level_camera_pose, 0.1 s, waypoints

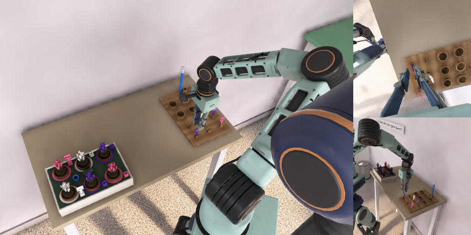R 154 915 732, 0 100 0, -50 0 86, 20. Base. Camera 1018, 6 77 64, 100 -7 0
R538729433500600500450500586020 B500500500

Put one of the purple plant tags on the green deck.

R538733433500600501450499586020
